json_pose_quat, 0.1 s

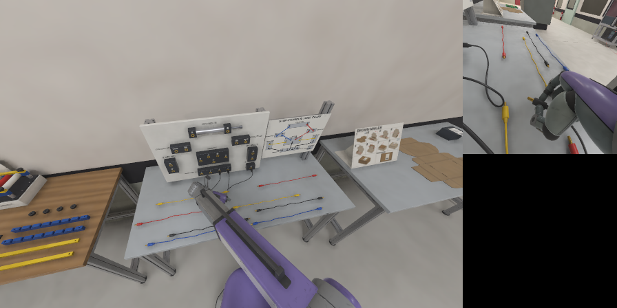R 516 340 44, 44 -9 -89, -21 -98 -1, 0, tips 18 36 104, 19 59 105, 7 32 70, -8 28 64, -17 31 56. Base. Camera 36 190 920, 70 15 -70, 21 -98 0
{"arm": {"position": [0.516, 0.340, 0.044], "rotation": [0.022, 0.967, -0.104, 0.231], "gripper": 0.000, "thumb": [0.018, 0.036, 0.104], "index": [0.019, 0.059, 0.105], "middle": [0.007, 0.032, 0.070], "ring": [-0.008, 0.028, 0.064], "little": [-0.017, 0.031, 0.056]}, "base": [0.000, 0.000, 0.000]}

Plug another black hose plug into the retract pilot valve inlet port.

{"arm": {"position": [0.520, 0.336, 0.056], "rotation": [0.021, 0.967, -0.103, 0.231], "thumb": [0.019, 0.040, 0.101], "index": [0.020, 0.052, 0.100], "middle": [0.007, 0.033, 0.070], "ring": [-0.008, 0.028, 0.063], "little": [-0.017, 0.031, 0.057]}}
